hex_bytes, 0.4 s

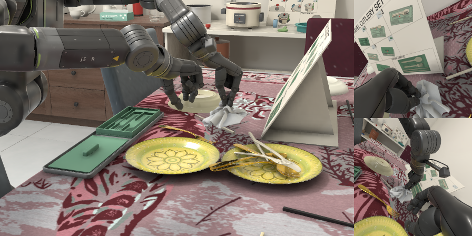R 13 310 1048, 22 94 27, 59 -34 73, 19, tips 15 30 125, 24 64 126, 6 64 125, -10 40 66, -22 39 60. L 132 361 1209, 0 100 0, -95 0 -32, 0, tips 15 -41 125, 24 -50 126, 3 -46 125, -10 -43 56, -22 -42 51. Base. Camera 1197, 0 32 95, 100 1 0

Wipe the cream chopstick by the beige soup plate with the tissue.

8068077FF800800800CD0800800800800800800800800800800800800800800800820814A3B7F07F07DFFFF800800800800800800800800800800800800800800800800800800
